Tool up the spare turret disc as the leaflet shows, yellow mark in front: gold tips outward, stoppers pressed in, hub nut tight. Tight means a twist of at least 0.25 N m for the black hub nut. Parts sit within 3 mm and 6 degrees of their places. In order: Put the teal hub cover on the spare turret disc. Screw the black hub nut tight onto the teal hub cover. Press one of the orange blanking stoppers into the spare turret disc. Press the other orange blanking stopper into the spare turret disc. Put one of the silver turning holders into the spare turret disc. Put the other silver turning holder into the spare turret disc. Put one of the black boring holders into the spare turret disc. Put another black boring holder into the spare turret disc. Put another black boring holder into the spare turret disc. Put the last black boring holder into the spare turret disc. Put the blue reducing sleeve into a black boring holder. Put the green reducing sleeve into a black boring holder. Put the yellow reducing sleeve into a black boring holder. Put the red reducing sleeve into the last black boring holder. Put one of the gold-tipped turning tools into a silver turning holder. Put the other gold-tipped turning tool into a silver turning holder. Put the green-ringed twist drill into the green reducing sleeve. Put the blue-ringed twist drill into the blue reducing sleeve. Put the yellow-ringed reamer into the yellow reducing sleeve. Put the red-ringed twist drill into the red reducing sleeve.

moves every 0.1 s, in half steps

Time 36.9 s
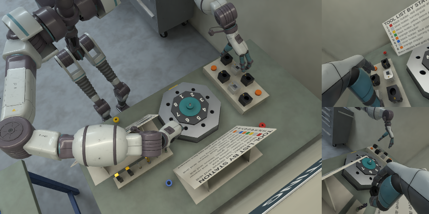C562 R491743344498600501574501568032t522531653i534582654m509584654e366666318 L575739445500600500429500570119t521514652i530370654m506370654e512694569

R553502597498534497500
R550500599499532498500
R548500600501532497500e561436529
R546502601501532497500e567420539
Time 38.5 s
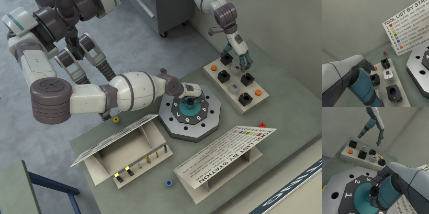C562 R516750395500600500599500517032t521531653i534582654m509584654e402642338 L575739445500600500429500570119t521514652i530370654m506370654e512694569

hold
hold
R502502499
R502506499
R500510500
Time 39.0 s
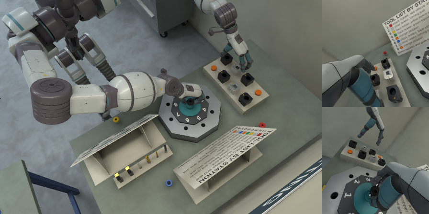C562 R516751394500600500599500517032t521531653i534582654m509584654e403642338 L575739445500600500429500570119t521514652i530370654m506370654e512694569

R500510500
R500510500
R500512500
R500512500
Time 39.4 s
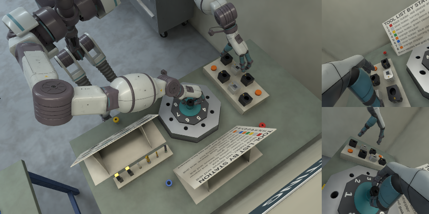C562 R516753394500600500599500517032t521531653i534582654m509584654e403644338 L575739445500600500429500570119t521514652i530370654m506370654e512694569

R500512500
R500508500
hold
Rt501513497
Rt501515497i499494498m500493498
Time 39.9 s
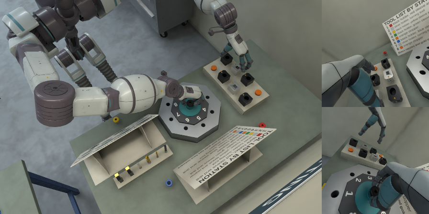C562 R516755395500600500599500517032t521530653i534582654m508583654e403645338 L575739445500600500429500570119t521514652i530370654m506370654e512694569

R501500497501502502500t501516496i499493498
R500500500501516502500t501521495i499491498m500490497
R500502500498532501500t502524493i498489497m500489496
R500502500498554501500t502523494i498490497e503550491
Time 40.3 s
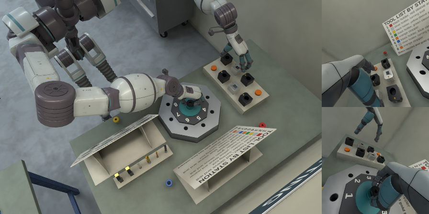C562 R516755395499600501600501506031t521531653i534582654m509583654e404647338 L575739445500600500429500570119t521514652i530370654m506370654e512694569

R502502499498574501500t502524494i498489497m500488496
R501502497500586500500t503526492i498488496m499487495
R500502500498594501500t503528492i498487496m499486495e556516540
R500502500497598502500
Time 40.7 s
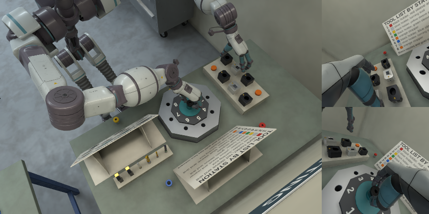C562 R516755395500600502585502447031t521532653i534582654m508583654e409656340 L575739445500600500429500570119t521514652i530370654m506370654e512694569

R500502500497598502500e573510562
R500502500497600502500
R500502500498600504500e569524567
R498502501498582504500
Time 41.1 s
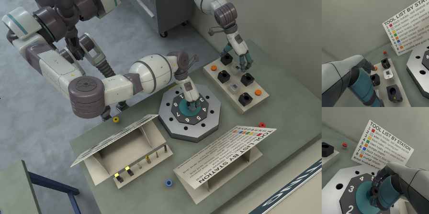C562 R517755394501600502528502404031t521531653i534582654m508583654e424660353 L575739445500600500429500570119t521514652i530370654m506370654e512694569

R498502501496558505500
R498502501498534504500
hold
hold
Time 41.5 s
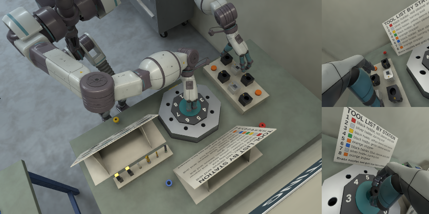C562 R517755394500600501499501400030t521532653i534582654m508583654e429664358 L575739445500600500429500570119t521514652i530370654m506370654e512694569

Rt502524493i498489497m500489496
Rt501511498i499495499m500495499
Rt499500500i500499500m500499500
Rt500499500i500501500m500501500
R501502497500498500500
R514502481500492500500t500500499i500501500m500501500
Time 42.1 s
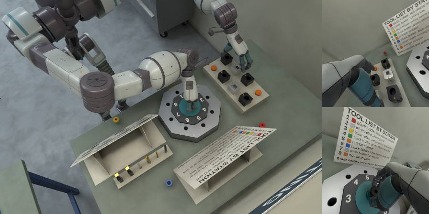C562 R517755394499600500500500400035t521528653i534583654m508584654e429664358 L575739445500600500429500570119t521514652i530370654m506370654e512694569

R527500465502488499500t500499500i500502500m500502500e492492491
R529498457502486499500t501498500i500505500m500505500
R523498458500484500500i500506500m500506500
R510502462500484500500t500508499i500505500
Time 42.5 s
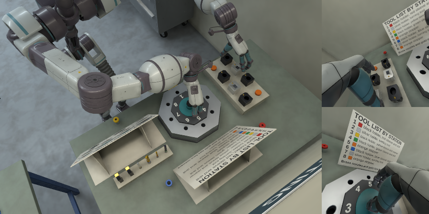C562 R523755387499600501511501401052t526517654i534589654m508590654e428663357 L575739445500600500429500570119t521514652i530370654m506370654e512694570

R497500463499484498500t497510498i500503500
R485500467499484498500t494512498m501501500
R476500475500484500500t490511498
R469502490500482500500t487505499
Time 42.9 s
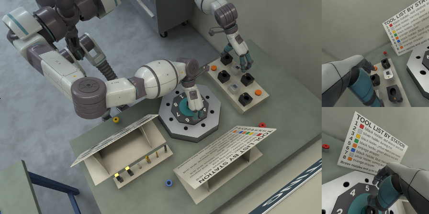C562 R520755381500600501520501402037t527533651i534591654m509591654e423661351 L575739445500600500429500570119t521514652i530370654m506370654e512694569

R466500503500482500500t486498500e474482476
R472502519500482500500t490493501
R480502528500482500500t494490502
R493504533501484502500t499489502
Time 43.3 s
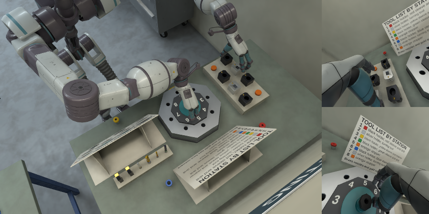C562 R515755384500600500532500405039t513532651i534591654m509591654e418659347 L575739445500600500429500570119t521514652i530370654m506370654e512694569

R505504535501484502500t502489502
R516502535500484500500t506490502
R526500531500484500500t509493502
R535500520500486500500t512497501e516498516
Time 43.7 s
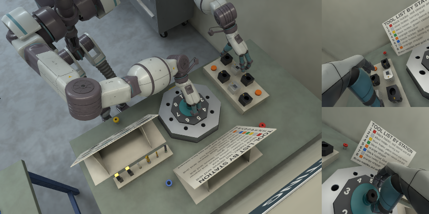C562 R518755391499600501543501410054t513517653i534591654m509591654e420659349 L575738445500600500429500570119t521514652i530370654m506370654e512694569

R539500508500486500500t513502501e516496516
R537500494501486497500t511507500e507498507
R532500483501486497500t508511500
R523500473500486500500t504512499
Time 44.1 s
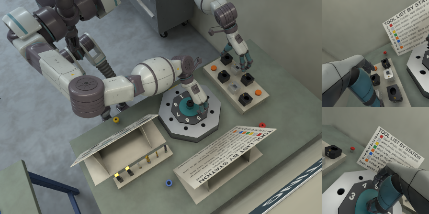C562 R525755390499600501552501414053t528517654i534591654m509591654e422659351 L575739445500600500429500570119t521514652i530370654m506370654e512694570

R513500469500484500500t500513499
R500500468501484497500t496511499
R489500469501484497500t493508499
R477502477500484500500t491502500
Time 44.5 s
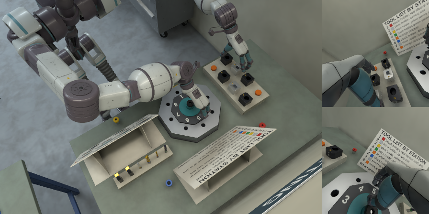C562 R525755384500600501560501420037t530533652i534591654m509591654e418659347 L575739445500600500429500570119t521514652i530370654m506370654e512694569

R471502488500484500500t489497500
R469502504500484500500t489493501e474488479
R471504517500482500500t491489501e480488485
R478504529500482500500t495486502e490494492
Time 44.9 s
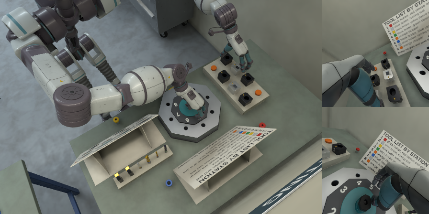C562 R519755384500600500569500427035t516535651i534591654m509591654e412657342 L575739445500600500429500570119t521514652i530370654m506370654e512694569

R487504535501484502500t499484502e495498496
R500502539500484500500t504485502e506498506
R512504540500484500500t509488502e511500509
R523504535500486500500t512494502e516504513
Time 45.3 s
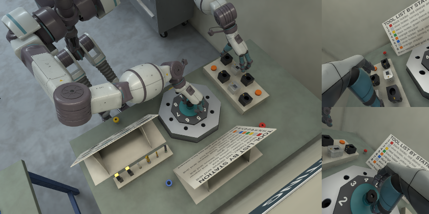C562 R519755391499600500577501436056t514515653i534591654m509591654e413657343 L575739445500600500429500570119t521514652i530370654m506370654e512694569

R531502525500486500500t512501501e517502515
R535502513502486499500t510507501
R535500498502486499500t507510500
R530500487502484499500t503512499
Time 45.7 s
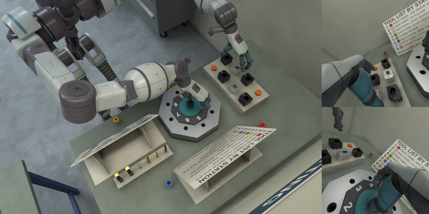C562 R526755394499600501583501444056t527515654i534591654m509591654e416658345 L575739445500600500429500570119t521514652i530370654m506370654e512694569

R524500479499484498500t500513499
R514500471499484498500t496513499
R502500467500484500500
R488500467500484500500t491504499
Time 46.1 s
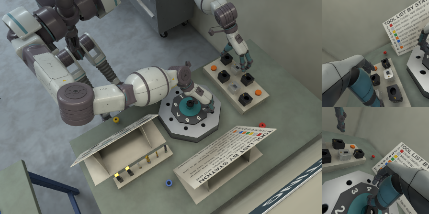C562 R529755389499600500588501453038t530533652i534591654m509591654e414658344 L575739445500600500429500570119t521514652i530370654m506370654e512694569

R478500474502484499500t489499500e469492475
R471502488502484499500t488494500
R468504502500484500500t491490501
R470504516500484500500t495486502
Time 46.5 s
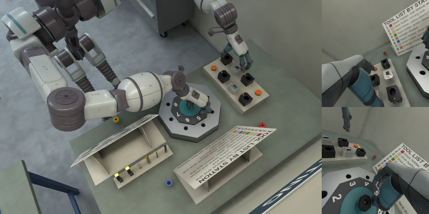C562 R523755386499600500593501463036t516535651i534591654m509591654e408657339 L575739445500600500429500570119t521514652i530370654m506370654e512694569

R473502525500484500500t499485502
R483502536500484500500t503486502
R494502541500484500500t507490502e506494506
R506502542501484502500t510495502
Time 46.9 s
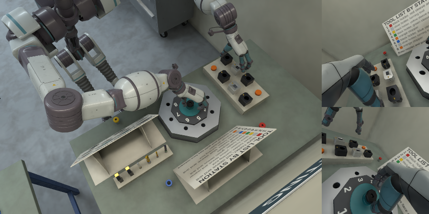C562 R520755393499600500597501474055t513516653i534591654m509591654e406656338 L575739445500600500429500570119t521514652i530370654m506370654e512694569

R519500535500484500500t512501501
R529500526502484499500t510506500
R534500515502486499500t507511500
R534500501500486500500t503514499
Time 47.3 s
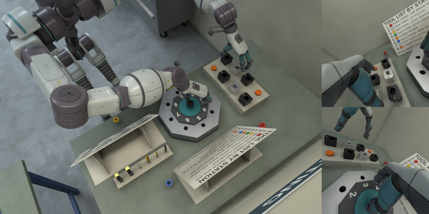C562 R526755398499600500599501485057t527514654i534591654m509591654e410657341 L575739445500600500429500570119t521514652i530370654m506370654e512694569

R531500489500484500500t499515499e511496509
R523500477500484500500t495514499e501496502
R515500468501484497500t493510499e490498492
R501502466501484497500t491504499
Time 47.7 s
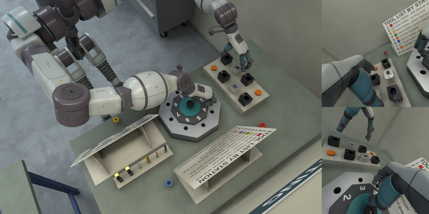C562 R530755394499600500600501495037t527533652i534591654m509591654e411656342 L575739445500600500429500570119t521514652i530370654m506370654e512694570

R489502469502484499500t491499500
R479500480500484500500t492494501
R471502488500484500500t493490501
R467502501500484500500t497487502
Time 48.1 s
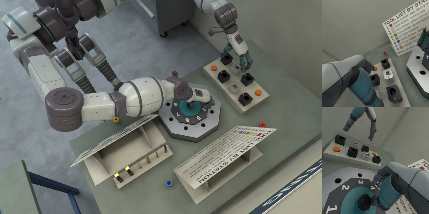C562 R526755390499600500600501506036t516535651i534591654m509591654e407656338 L575739445500600500429500570119t521514652i530370654m506370654e512694569

R465502512500484500500t501485502
R461502521500484500500t505486502e479490487
R460502530500486500500t508489502e484488491
R470500523502492499500t510494501
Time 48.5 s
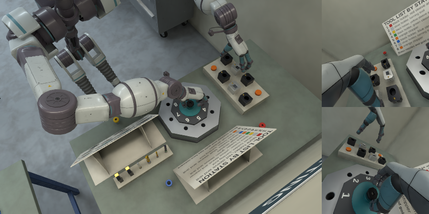C562 R518756394500600500599500517051t519519654i534591654m509591654e402655335 L575739445500600500429500570119t521514652i530370654m506370654e512694569

R483500507t505500500
R493502497501498502500t501505499
hold
Rt499504500
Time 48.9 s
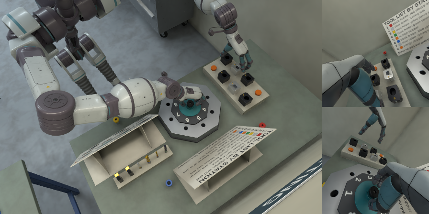C562 R517756394499600500598501518048t522523653i534591654m509591654e401654334 L575739445500600500429500570119t521514652i530370654m506370654e512694569

hold
R503498505
R517500518t500501500
R532502529
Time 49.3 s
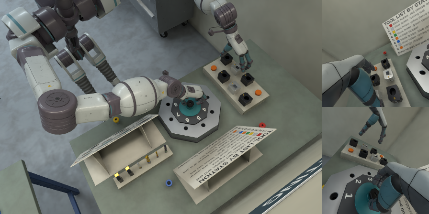C562 R519756396499600501598501518050t521520654i534591654m509591654e402655335 L575738445500600500429500570119t521514652i530370654m506370654e512694569

R537504530
R538502525t501508499e533502524
R539502508t500515499
R539502493t496517499
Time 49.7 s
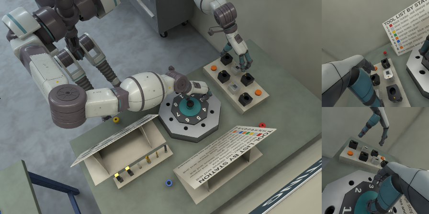C562 R526756401499600501598501517051t528520654i534591654m509591654e409656340 L575739446500600500429500570119t521514652i530370654m506370654e512694569

R532502476t493516498
R523502466t491510498
R509500460t490503499
R494500463t493497500e485498488
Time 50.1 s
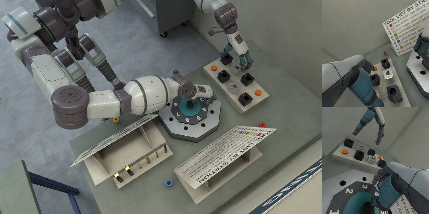C562 R530756395499600501598501517035t520535651i534591654m509591654e410658341 L575739445500600500429500570119t521514652i530370654m506370654e512694569

R481500472t496494501
R474502479t499492502
R468504492t501490502
R465502505t504489502
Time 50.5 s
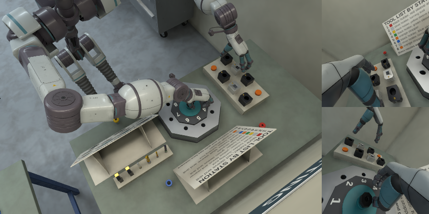C562 R525756391500600500598500518037t513534651i534591654m509591654e406657337 L575739445500600500429500570119t521514652i530370654m506370654e512694569

R458502516t506487502
R453502524t510485503e481486489
R462502523t513486503e488492493
R481498511500502500500t511495501e492496496
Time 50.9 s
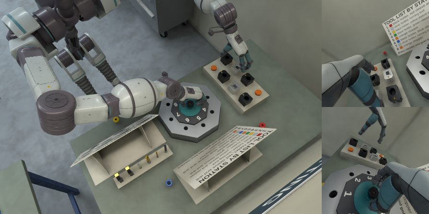C562 R517756394500600500598500518052t522519654i534591654m509591654e401655335 L575738445500600500429500570119t521514652i530370654m506370654e512694569

Rt502503500
Rt498506499
hold
hold
